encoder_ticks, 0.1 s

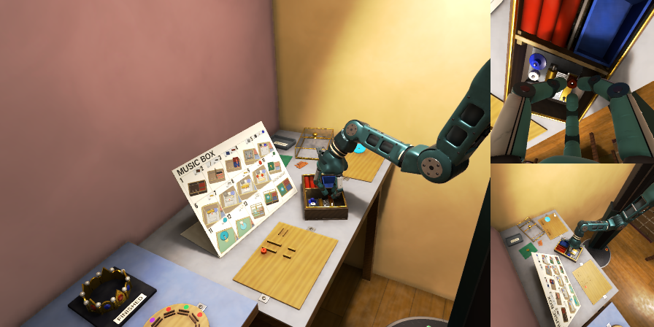R joints 72 13 85 29 -68 132, 261 -391 52, 1 -2 -100, -88 47 -1, 18, tips 0 -18 152, 15 9 152, -15 9 152. Torso joints 799. Base. Camera 727 496 734, -17 -86 -48, -96 25 -10
2863,2192,3010,2375,1278,3548,18,0,-18,152,15,9,152,-15,9,152,799,0,0,2048

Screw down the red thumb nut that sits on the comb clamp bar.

2896,2260,2911,2491,1098,3229,20,0,-19,153,15,9,152,-15,9,152,799,0,0,2048
